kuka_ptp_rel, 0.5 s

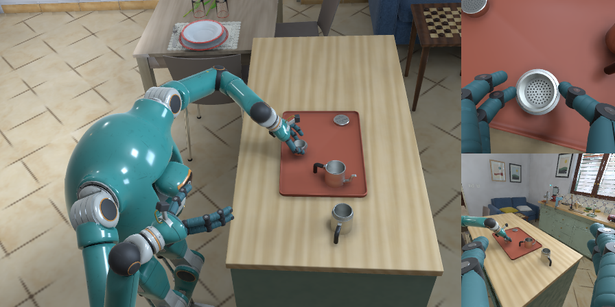R joints 39 56 36 125 -68 74 -100, 363 -231 454, 47 88 -7, 88 -46 14, 126, tips 0 -75 146, 12 74 147, -12 74 147. L joints 22 71 -15 127 -142 88 -26, 446 411 55, 52 29 -81, 36 -93 -10, 59, tips 0 35 145, 12 -47 146, -12 -35 148. Torso joints 477. Base. Camera 750 -956 1415, -28 65 -70, 95 31 -9

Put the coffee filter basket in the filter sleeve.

L: PTP_REL {A1 17.77, A2 -5.48, A3 -6.24, A4 0.12, A5 4.77, A6 10.02, A7 -2.77}
L: GRIP(45.4)
L: SET_thumb({thumb_x 0.0, thumb_y 0.0, thumb_z 0.8})
L: SET_middle({middle_x 0.0, middle_y 2.3, middle_z -1.9})
